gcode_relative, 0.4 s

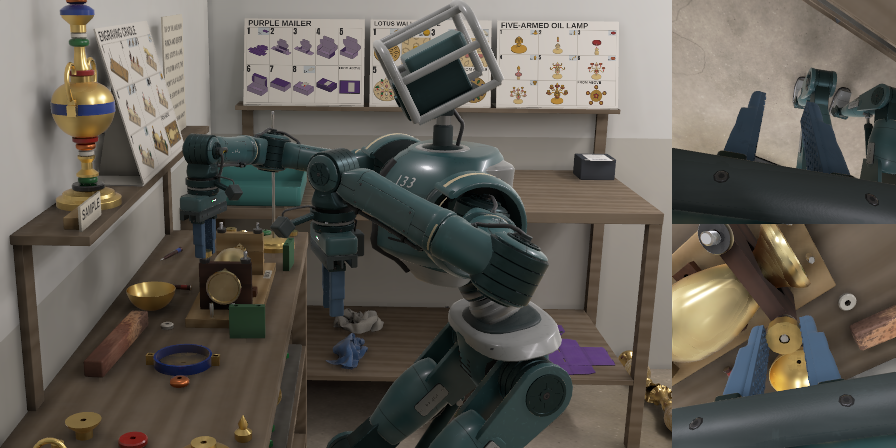R 464 -197 898, 0 0 -100, 59 81 0, 28. L 322 322 951, -1 0 -100, 0 -100 0, 32. Base. Camera 639 1586 1420, -24 -94 -25, -97 24 1

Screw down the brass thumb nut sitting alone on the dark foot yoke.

T1 G91 G1 X1.3 Y0.3 Z0.3 A-0.3 B0.0 C-46.2 S0.0
